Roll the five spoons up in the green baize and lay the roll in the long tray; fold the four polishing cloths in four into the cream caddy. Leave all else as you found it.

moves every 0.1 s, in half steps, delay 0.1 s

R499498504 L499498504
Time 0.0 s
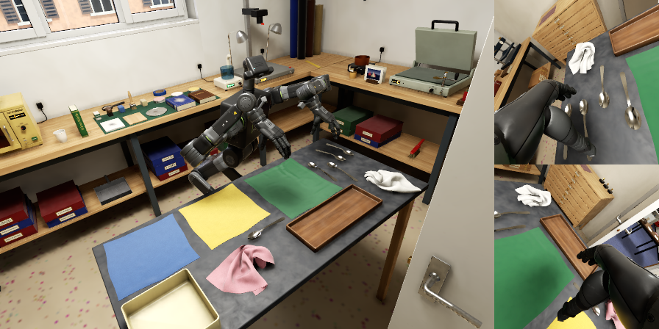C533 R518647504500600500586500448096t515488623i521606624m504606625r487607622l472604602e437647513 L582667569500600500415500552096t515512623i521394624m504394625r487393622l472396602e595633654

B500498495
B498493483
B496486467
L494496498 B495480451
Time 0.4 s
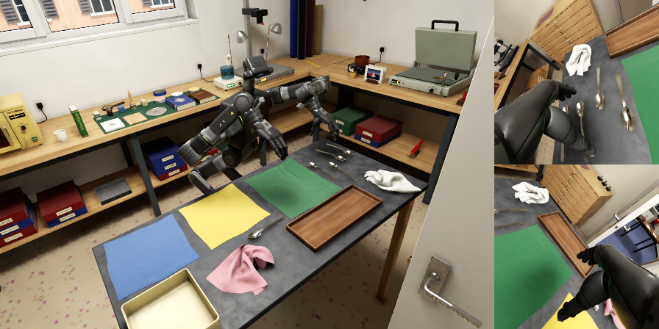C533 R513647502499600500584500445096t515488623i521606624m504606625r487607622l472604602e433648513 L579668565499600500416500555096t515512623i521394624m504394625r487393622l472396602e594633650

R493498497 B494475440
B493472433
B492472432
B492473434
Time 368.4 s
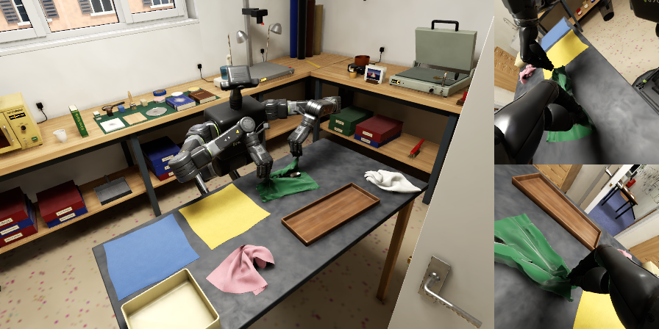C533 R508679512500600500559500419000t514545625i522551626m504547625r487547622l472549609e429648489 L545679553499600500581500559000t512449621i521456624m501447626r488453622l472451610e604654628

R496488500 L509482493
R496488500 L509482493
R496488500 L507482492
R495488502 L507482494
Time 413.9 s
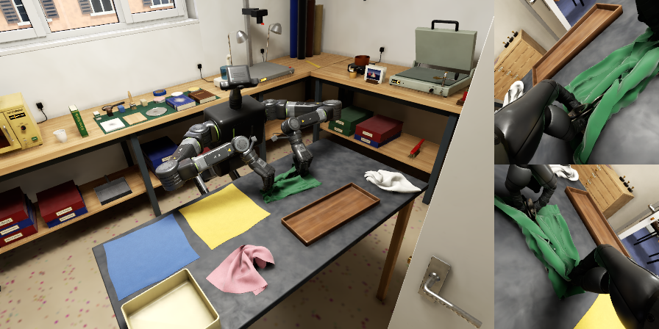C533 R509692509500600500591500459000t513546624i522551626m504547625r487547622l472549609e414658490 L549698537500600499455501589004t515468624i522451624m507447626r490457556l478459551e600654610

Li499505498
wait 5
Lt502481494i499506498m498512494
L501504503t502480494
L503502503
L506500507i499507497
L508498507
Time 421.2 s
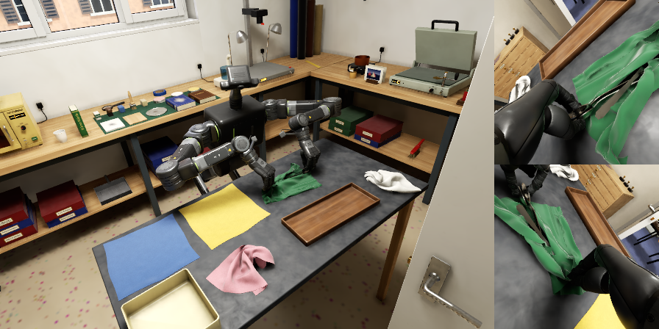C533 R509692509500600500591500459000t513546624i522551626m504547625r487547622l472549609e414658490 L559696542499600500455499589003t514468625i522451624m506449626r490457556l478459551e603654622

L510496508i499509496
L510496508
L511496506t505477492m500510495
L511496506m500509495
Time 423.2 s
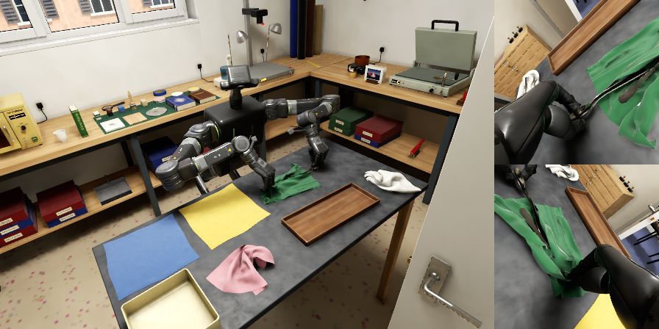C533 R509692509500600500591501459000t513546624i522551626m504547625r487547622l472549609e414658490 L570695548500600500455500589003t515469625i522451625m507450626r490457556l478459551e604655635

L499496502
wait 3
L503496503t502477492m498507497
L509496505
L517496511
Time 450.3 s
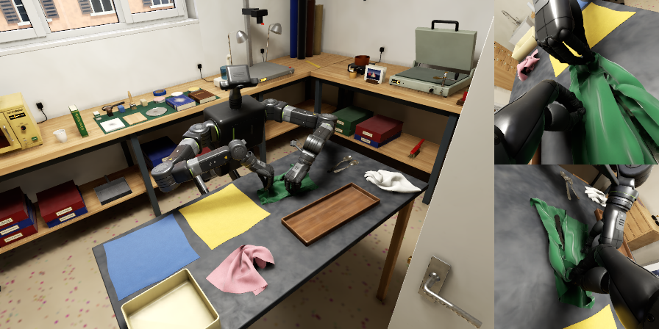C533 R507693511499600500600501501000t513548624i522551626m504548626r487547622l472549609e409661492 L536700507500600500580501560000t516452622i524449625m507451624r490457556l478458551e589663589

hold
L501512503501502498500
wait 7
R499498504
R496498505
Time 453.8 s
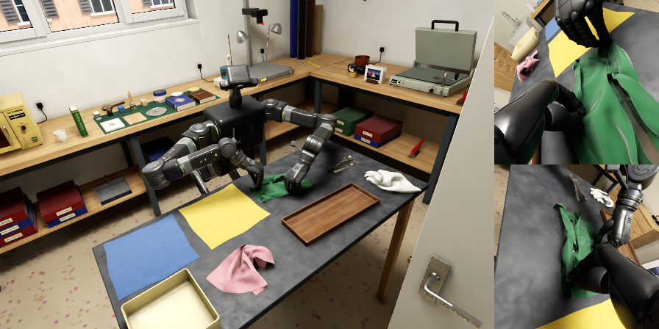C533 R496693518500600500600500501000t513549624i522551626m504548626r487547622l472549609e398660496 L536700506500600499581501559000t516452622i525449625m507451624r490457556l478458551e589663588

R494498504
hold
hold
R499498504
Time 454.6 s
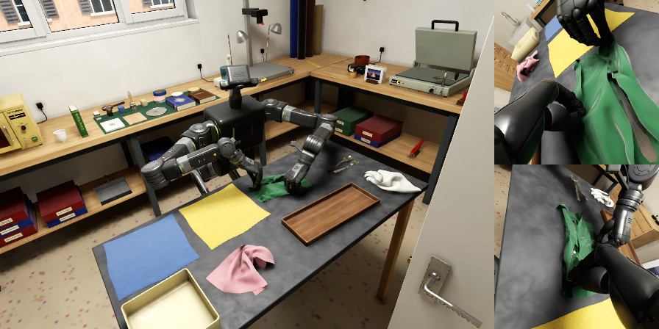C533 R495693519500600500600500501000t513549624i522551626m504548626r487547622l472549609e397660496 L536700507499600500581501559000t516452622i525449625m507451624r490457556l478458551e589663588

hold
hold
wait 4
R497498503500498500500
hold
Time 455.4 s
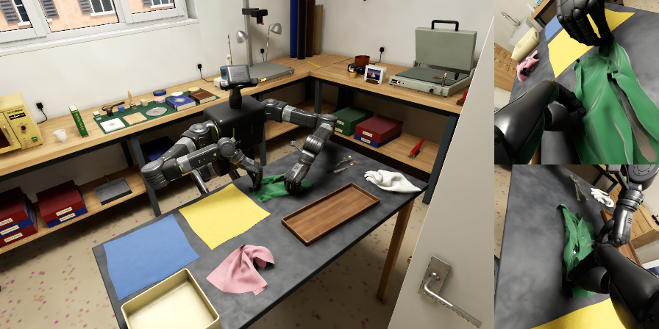C533 R495693519500600500600500501000t513549624i522551626m504548626r487547622l472549609e397660496 L536700507499600500581501559000t516452622i525449625m507451624r490457556l478458551e589663588

R494498504
R494498504
R492498505500498500500
R489496507
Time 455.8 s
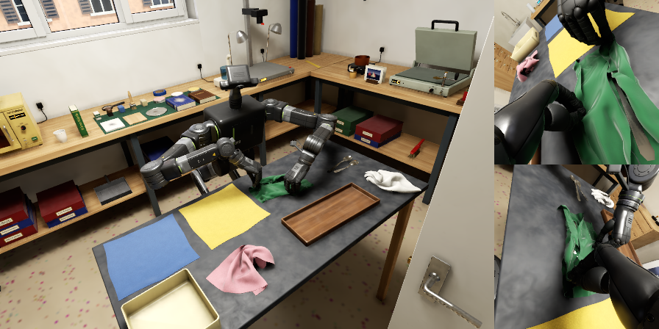C533 R494693519500600500600500502000t513549624i522551626m504548626r487547622l472549609e396660497 L536700507499600500581501559000t516452622i525449625m507451624r490457556l478458551e589663588

R489496507
R489498507499496502500
R489498507
R489498507
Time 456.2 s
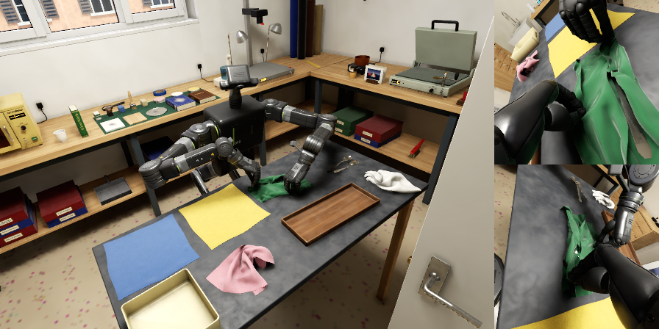C533 R492693520500600500600500503000t513549624i523552626m504548626r487547622l472549609e394660498 L536700507499600500581501559000t516451622i525448625m507451624r490457556l478458551e589663588

R488498508
R486498508502498501500
R486498508502496501500
R487498506i496475488
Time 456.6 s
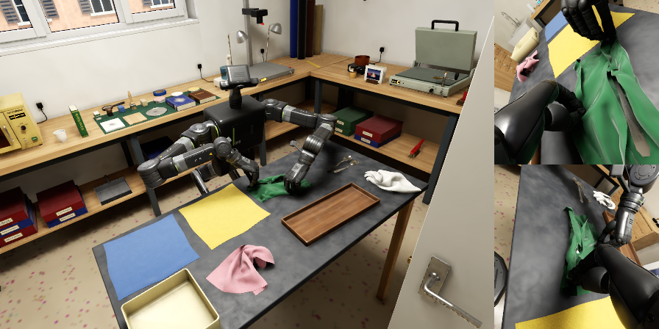C533 R491693520501600500600499504000t513550623i523554627m504548626r487547622l472549609e392660499 L535700507499600500581501559000t516451622i525448625m507451624r490457556l478458551e589663588

R488498508499496502500
R489498507
R492498505
R492498505 L507514503
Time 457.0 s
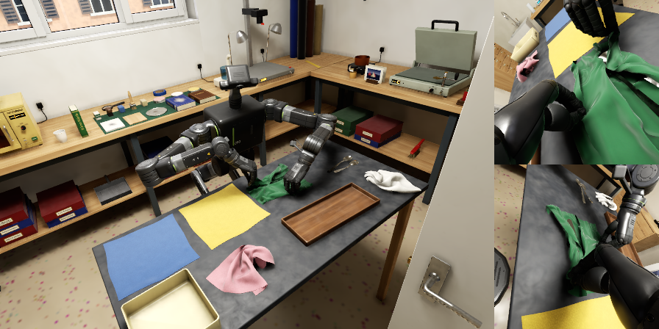C533 R488693521500600500600500506000t513550623i523554627m504548626r487547622l472549609e390660500 L535700507499600500581501559000t516451622i525448625m507451624r490457556l478458551e589663588

R492498505499498502500
R492498505500496500500
R492498505
R492498505
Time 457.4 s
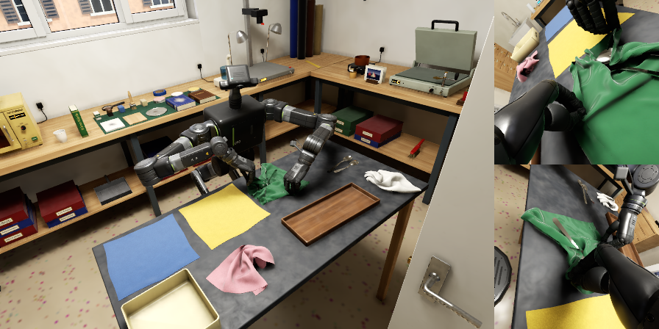C533 R487693522500600500600500507000t513550623i523554627m504548626r487547622l472549609e389660501 L535700507499600499581501559000t516451622i525448625m507451624r490457556l478458551e589663588

R492498505499498502500
R494498504
R494498504500498500500
R492498505500498500500
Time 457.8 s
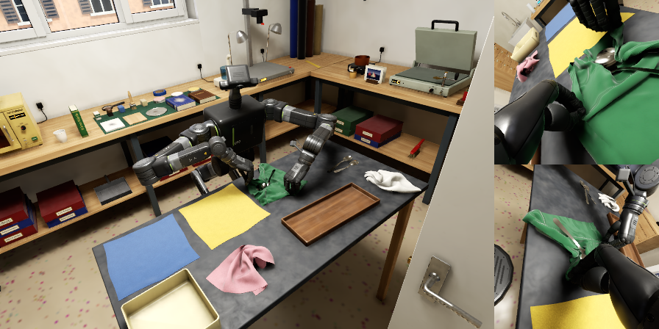C533 R485693523500600500600500508000t513550623i523554627m504548626r487547622l472549609e387659502 L536700507499600499581501559000t516451622i525448625m507451624r490457556l478458551e589663588

R492498505
R492498505500498500500
R492498503
R492498503500498500500
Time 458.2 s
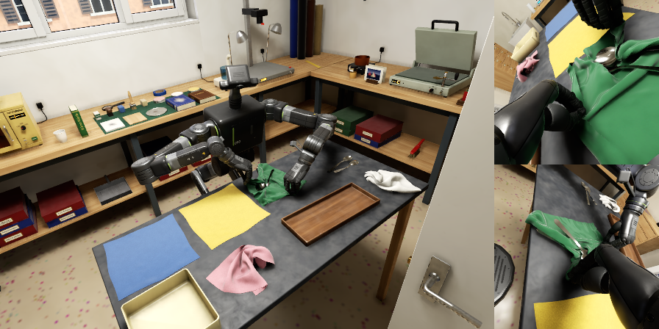C533 R483693523500600500600500510000t513550623i523554627m504548626r487547622l472549609e385659503 L536700507499600499581501559000t516451622i525448625m507451624r490457556l478458551e589663588

R494498504
hold
hold
hold
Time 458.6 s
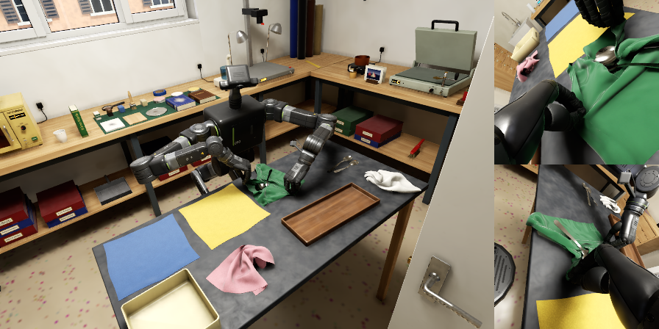C533 R482693524500600500600500510000t513550623i523554627m504548626r487547622l472549609e384659504 L536700507499600499581501559000t516451622i525448625m507451624r490457556l478458551e589663588

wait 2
R502498501 L507514503
R506498500 L510514502
R511498498 L515514499
R517498496 L522514498
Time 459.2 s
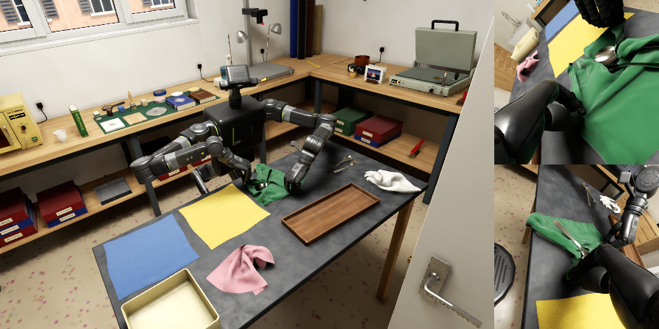C533 R483693524500600500599500510000t513550623i523554627m504548626r487547622l472549609e385659503 L536700506499600499581501559000t516451622i525448625m507451624r490457556l478458551e589663588

R520500493 L526514495
R522500491e522496487 L527514495
R525500490 L528514493
R525498490499498502500 L530514494
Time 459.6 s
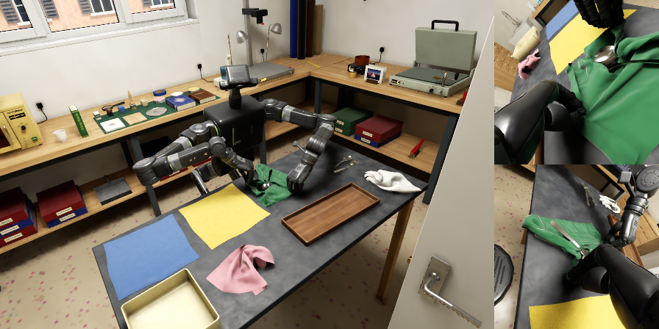C533 R487693522500600500600500510000t513550623i523554627m504548626r487547622l472549609e389659501 L539700505499600499581501559000t516451622i525448625m507451624r490457556l478458551e589664588

R525498490 L530514494
R524500492 L529514496
R522500491 L530514494
R522500491 L528514493
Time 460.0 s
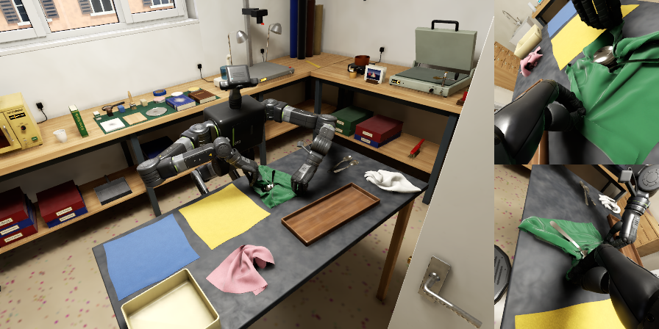C533 R491693520499600500599501511000t513550623i523554627m504548626r487547622l472549609e393659498 L543700504499600499581501559000t516451622i525448625m507451624r490457556l478458551e589664588

R524498492 L528514493
R524500492 L527514495
R524500492 L529514496
R522500491 L529514496
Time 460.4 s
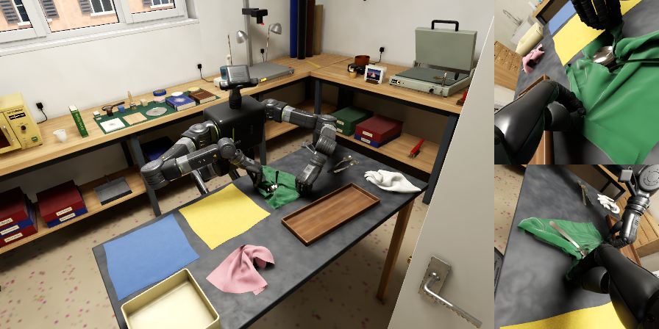C533 R496693518499600500599501511000t513550623i523554627m504548626r487547622l472549609e399660495 L548700502499600499581501559000t516451622i525448625m507451624r490457556l478458551e588664588

R524498492500500500500 L528514493
R524498492 L528514493
R524498492 L527514495
R524500492 L529512496
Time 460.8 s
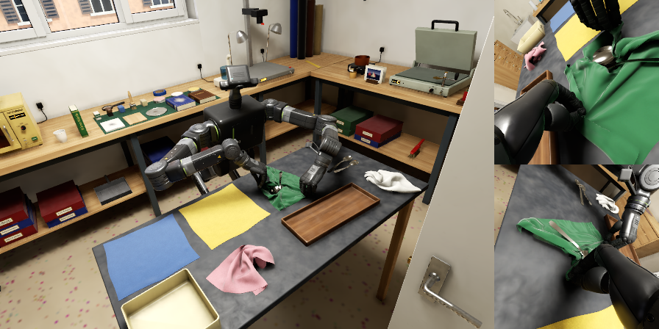C533 R500693516499600500599501511000t513550623i523554627m504548626r487547622l472549609e403661494 L552700500499600499581501559000t516451622i525448625m507451624r490457556l478458551e588664587

R524500492 L527512495
R524498492 L527512495
R520498493 L525512497
R517498494 L522512498501500496500
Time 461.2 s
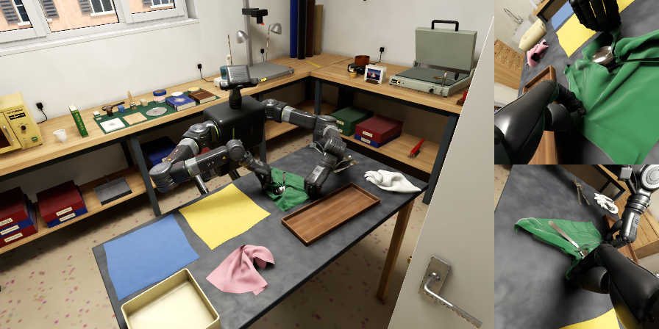C533 R505693514499600500599501511000t513550623i523554627m504548626r487547622l472549609e408661492 L557700499499600500581501559000t516451622i525448625m507451624r490457556l478458551e587664586

R514498497 L518512498
R510498497 L513512499
L510512502
hold
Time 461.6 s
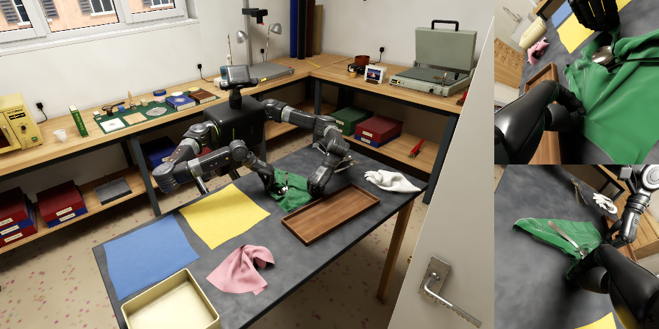C533 R507693513499600500599501511000t513550623i523554627m504548626r487547622l472549609e410661492 L559700498500600500581500559000t516451622i525448625m507451624r490457556l478458551e586663585

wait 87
R501498503
hold
R500496504
R500494506
R497492507
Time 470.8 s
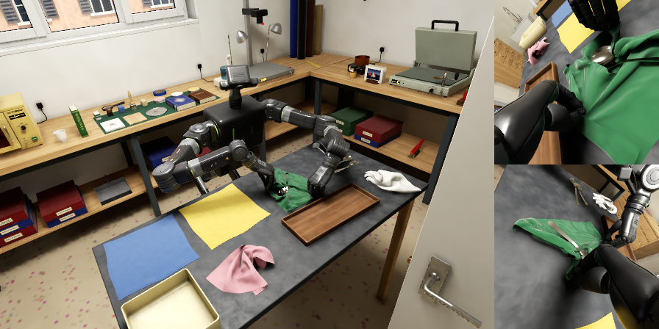C533 R507693513499600500599501511000t513550623i523554627m504548626r487547622l472549609e410661492 L559700498500600500581500559000t516451622i525448625m507451624r490457556l478458551e586663585

R497492507
R498492506
R498492506
R497490507
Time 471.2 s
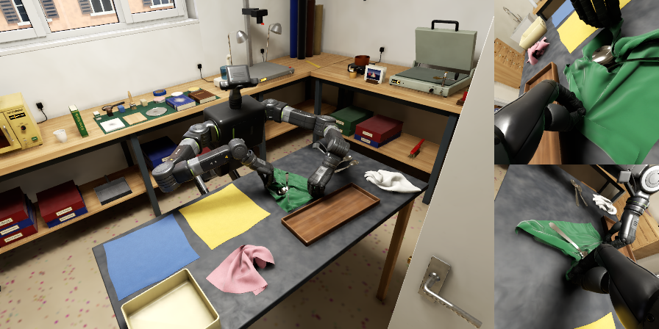C533 R507692514499600500599501511000t513550623i523554627m504548626r487547622l472549609e409661492 L559700498500600500581500559000t516451622i525448625m507451624r490457556l478458551e586663585

R496490509
R499490508
R497492507
R497492507
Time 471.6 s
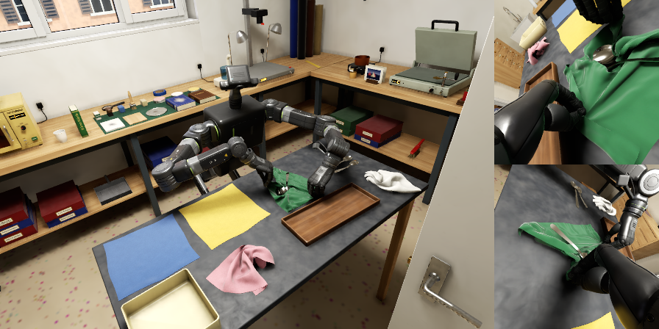C533 R506690515499600500599501511000t513550623i523554627m504548626r487547622l472549609e409660492 L559700498500600500581500559000t516451622i525448625m507451624r490457556l478458551e586663585

R496492509
R496490509
R497490507
R497490507
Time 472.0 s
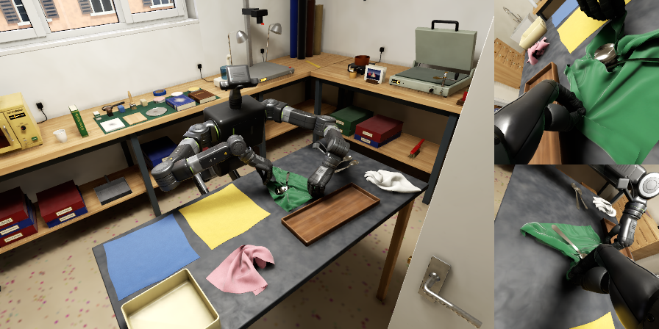C533 R505689516499600500599501511000t513550623i523554627m504548626r487547622l472549609e409659492 L559700498500600500581500559000t516451622i525448625m507451624r490457556l478458551e586663585

R497492507
R496490509
R497490507
R497490507
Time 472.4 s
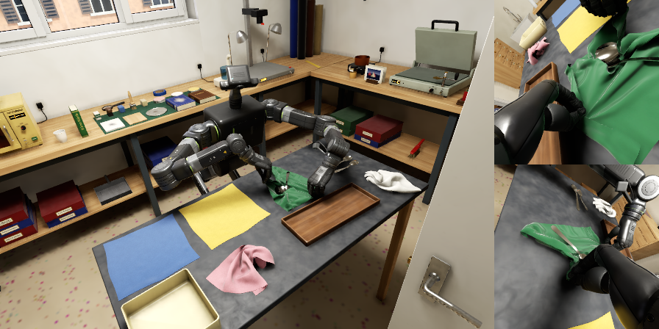C533 R505688517499600500599501511000t513550623i523554627m504548626r487547622l472549609e409659492 L559700498500600500581500559000t516451622i525448625m507451624r490457556l478458551e586663585

R497490507
R496490509
R496490509
R497490507
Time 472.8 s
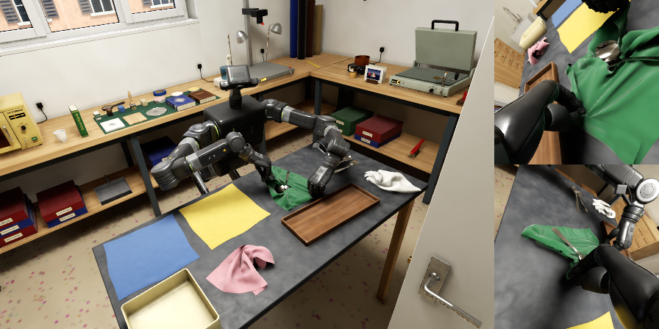C533 R504686518499600500599501511000t513550623i523554627m504548626r487547622l472549609e409658492 L559700498500600500581500559000t516451622i525448625m507451624r490457556l478458551e586663585

R497488507e496486500
R497488507e496486500
R498488506e498492499
R496490505
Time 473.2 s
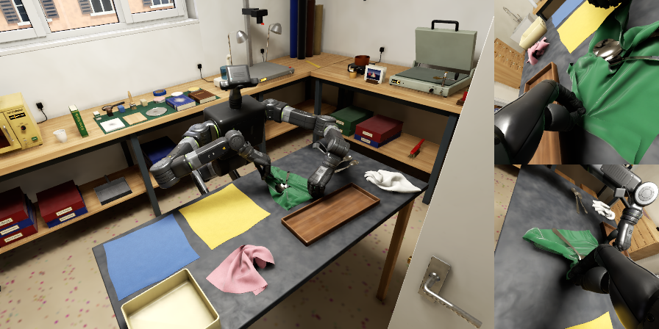C533 R504684519499600500599501511000t513550623i523554627m504548626r487547622l472549609e409656492 L559700498500600500581500559000t516451622i525448625m507451624r490457556l478458551e586663585

R498488506
R498488506
R498488506
R498488506
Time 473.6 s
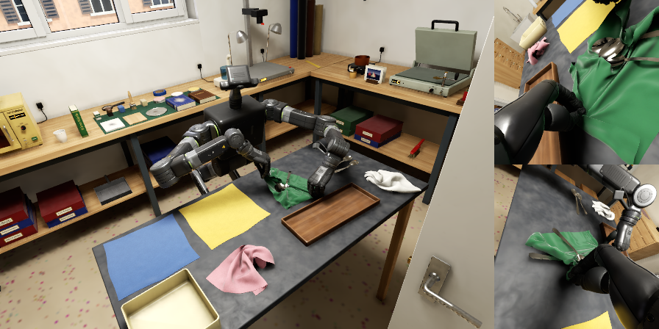C533 R503683520499600500599501511000t513550623i523554627m504548626r487547622l472549609e409656492 L559700498500600500581500559000t516451622i525448625m507451624r490457556l478458551e586664585

R498488506
R500488506
R500488506
R500488506
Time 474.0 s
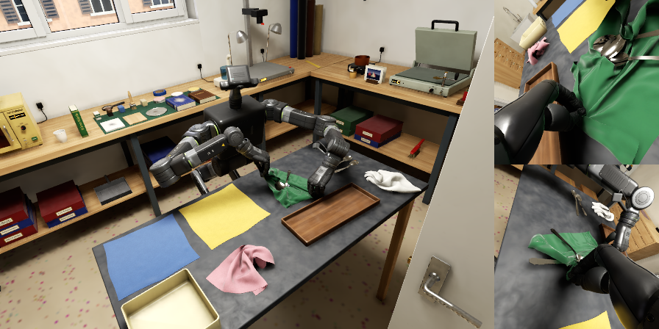C533 R503681520499600500599501511000t513550623i523554627m504548626r487547622l472549609e409655492 L559700498500600500581500559000t516451622i525448625m507451624r490457556l478458551e586664585

R498490506
R499492504
R499492504
hold
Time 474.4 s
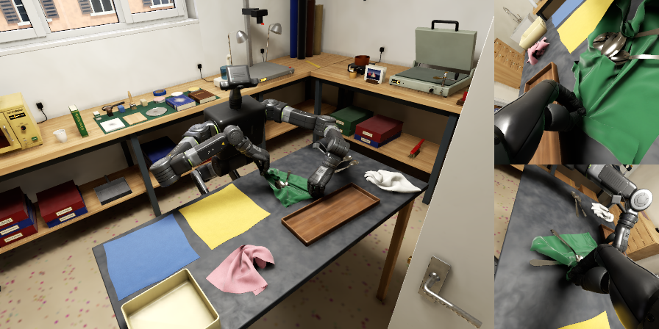C533 R503680521499600500599501511000t513550623i523554627m504548626r487547622l472549609e409654492 L559700498500600500581500559000t516451622i525448625m507451624r490457556l478458551e586664585

hold
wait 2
R501498503
R502500501500498500500
R503504499
